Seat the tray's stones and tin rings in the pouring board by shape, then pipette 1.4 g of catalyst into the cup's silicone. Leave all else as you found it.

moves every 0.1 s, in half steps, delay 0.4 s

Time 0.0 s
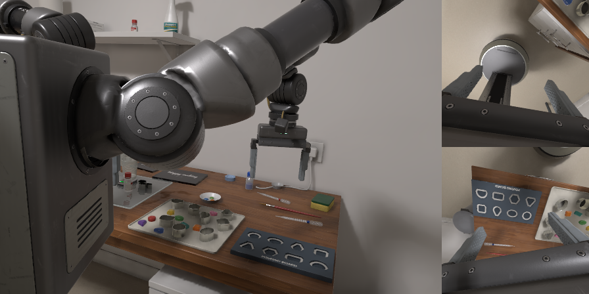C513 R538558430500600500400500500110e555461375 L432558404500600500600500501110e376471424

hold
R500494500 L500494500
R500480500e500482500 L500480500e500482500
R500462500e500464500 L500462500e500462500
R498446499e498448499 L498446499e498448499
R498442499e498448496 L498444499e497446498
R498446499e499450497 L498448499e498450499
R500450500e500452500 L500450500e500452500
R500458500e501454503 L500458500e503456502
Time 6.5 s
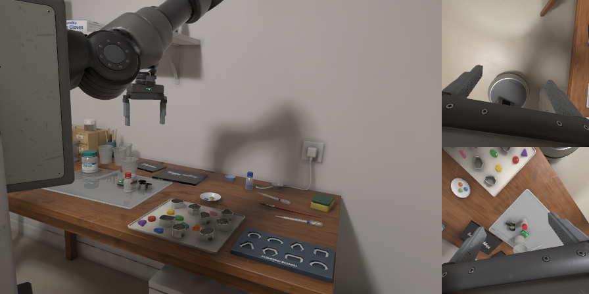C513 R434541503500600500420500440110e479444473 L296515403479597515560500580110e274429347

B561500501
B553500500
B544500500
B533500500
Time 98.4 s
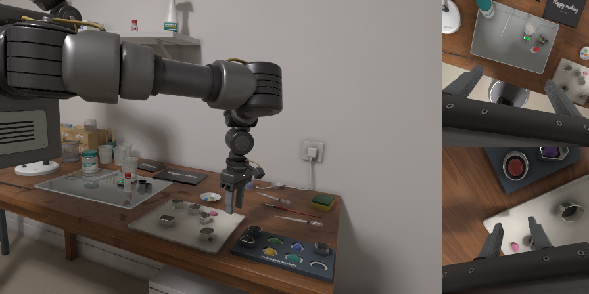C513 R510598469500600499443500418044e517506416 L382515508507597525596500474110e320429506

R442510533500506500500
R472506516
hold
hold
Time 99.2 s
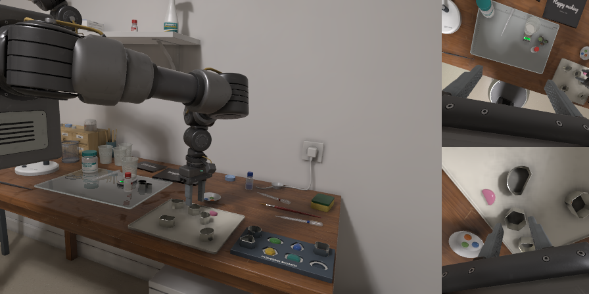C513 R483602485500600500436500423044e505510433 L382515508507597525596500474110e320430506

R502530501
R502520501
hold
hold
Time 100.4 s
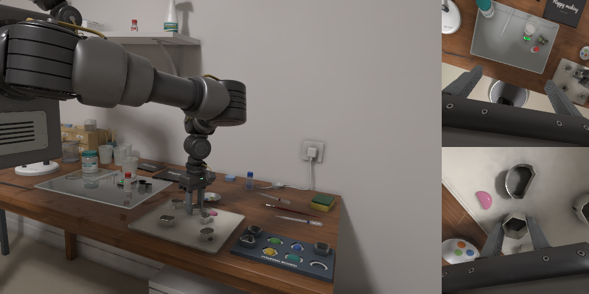C513 R483609485500600500437500422041e504514434 L382515508507597525596500474110e320430506

hold
R500494500500500500497
R498482499
R499466502
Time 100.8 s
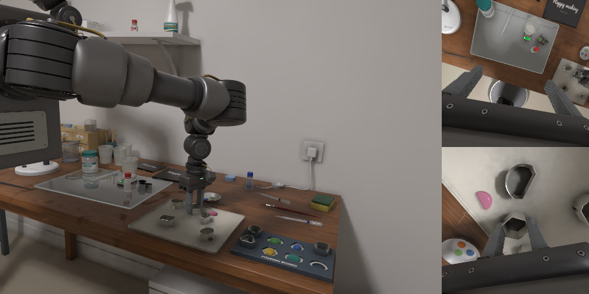C513 R483609485500600500437500422037e504514434 L382515508507597525596500474110e320430506

R500456500e507464500
R511456490500498500500e515452491
R530464469500494500500e530452469
R556474443500492500500
R579480422499490502500
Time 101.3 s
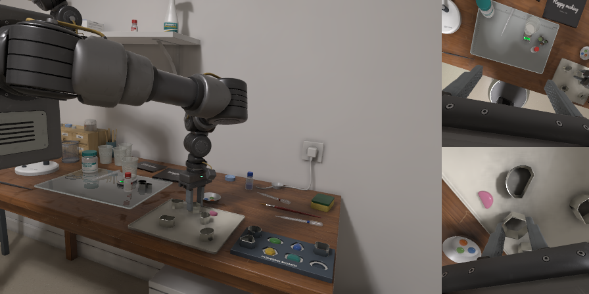C513 R483606484500600500437500422037e504513433 L382515508507597525596500474110e320430506

R592482411499488502500
R597484407500486500500
R597488407500484500500
R595494406500484500500e545484396
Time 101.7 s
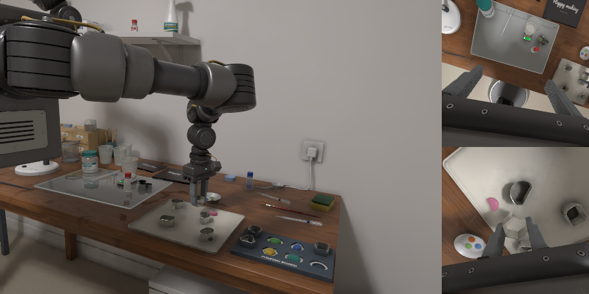C513 R488599480500600500439500421037e509505429 L382515508507597525596500474110e320429506

R595502406500484500500e537488401
R596506404500484500500e530488401
R598510405500486500500e525502405
R597514407500486500500
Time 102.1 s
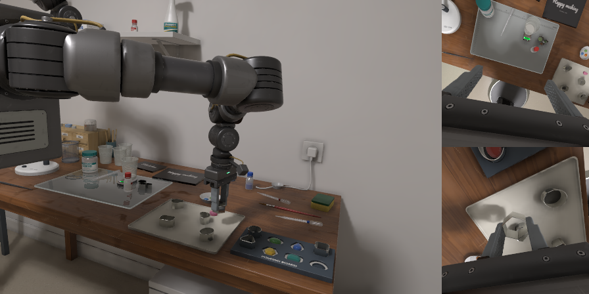C513 R508595461500600500448500415037e523501405 L382515508507597525596500474110e320429506

R587518415498488499500
R571516431498490499500
R547512454
R524506477
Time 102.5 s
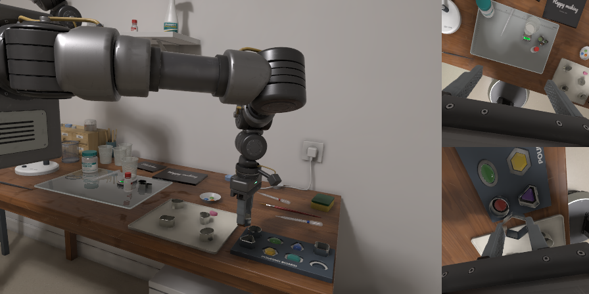C513 R526597443500600500456500410037e528500386 L382515508507597525596500474110e320430506

hold
R500500500501498498500
hold
hold
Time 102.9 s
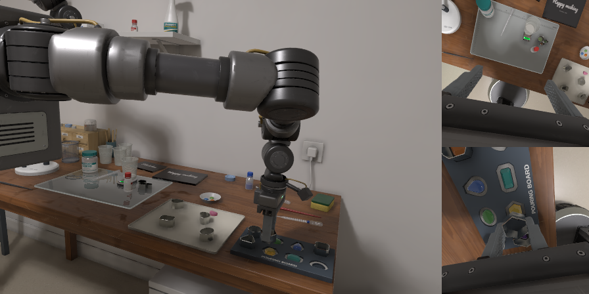C513 R538600430500600500462499408037e528501378 L382515508507597525596500474110e320430506

R500516500
R502530501
R502538501
R502530501
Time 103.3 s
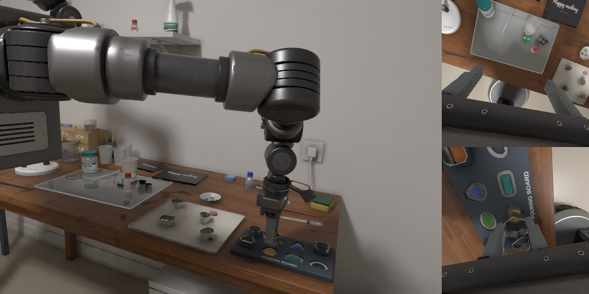C513 R539600430500600500462500407037e528501377 L382515508507597525596500474110e320430506

R500522500
R500514500
hold
R500502500
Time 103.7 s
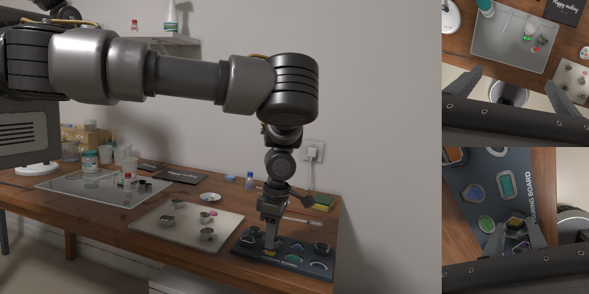C513 R539605430500600500462500407037e528504379 L382515508507597525596500474110e320430506

hold
hold
R500502500500500500507
hold
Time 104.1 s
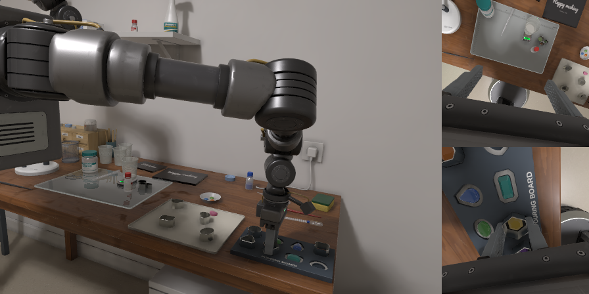C513 R539607430500600500462500407037e528505380 L382515508507597525596500474110e320430506

hold
hold
R498494499
R498486499
R500476500
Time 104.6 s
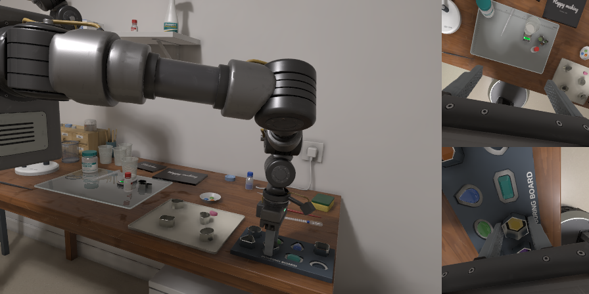C513 R539608430500600500462500407044e528506380 L382515508507597525596500474110e320430506

R500470500
R484470507500498500500
R456474518499496502500
R422478532500494500500e499488525
R395480546500494500500e497492540
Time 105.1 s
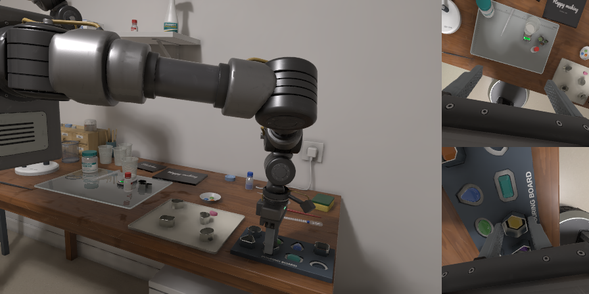C513 R539606430500600500462500407044e528505379 L382515508507597525596500474110e320430506

R377484551500492500500e493494557
R372488553499490502500e490502566
R372490553499490502500e484502579
R372496553500490500500e478506590
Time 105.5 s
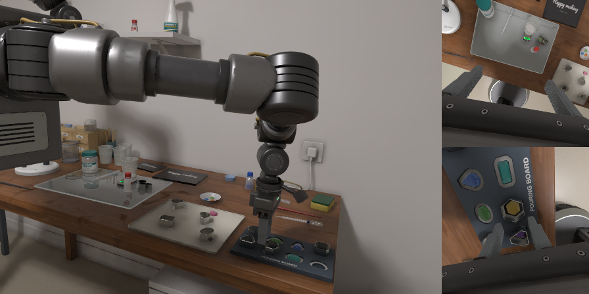C513 R530600434500600500465500406044e528501382 L382514508507597525596500474110e320429506

R372502553500490500500e470512599
R370506554500488500500e461518605
R370510554499490502500e451520611
R373514554499490502500e444518611
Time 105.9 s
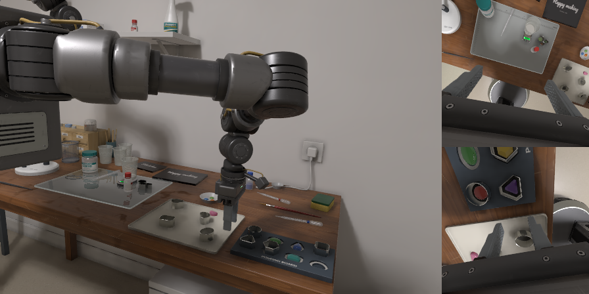C513 R509598443500600500470500405044e526502392 L382515508507597525596500474110e320430506

R385518547500492500500e440522602
R403518539502494501500e445506586
R435512526502496501500e458492561
R469506512
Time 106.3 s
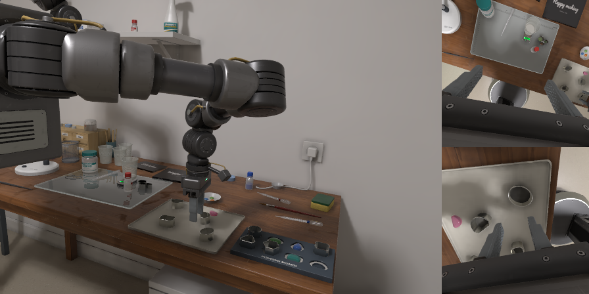C513 R485599453501600500476500403044e520504411 L382515508507597525596500474110e320429506

hold
R500500500
hold
R500502500500500500497
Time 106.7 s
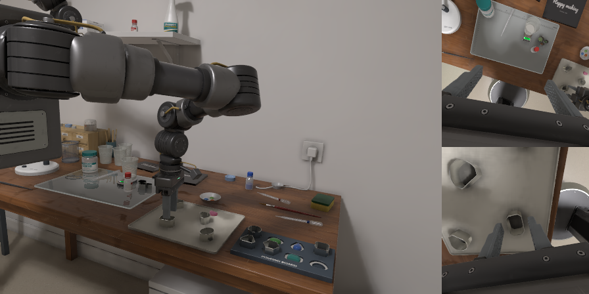C513 R465602461500600500481500402044e508505430 L382515508507597525596500474110e320429506

R499514502
R500528500500498500497
R500536500
R501532498
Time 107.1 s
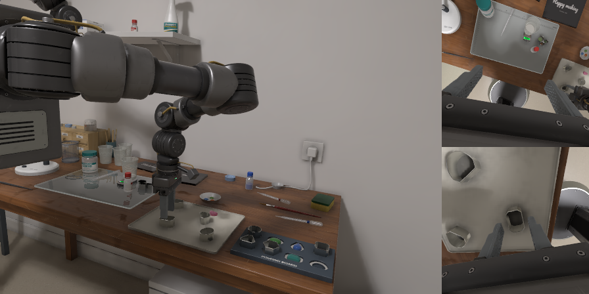C513 R465602462500600500481500402044e508505430 L382515508507597525596500474110e320429506

R500520500
hold
hold
hold
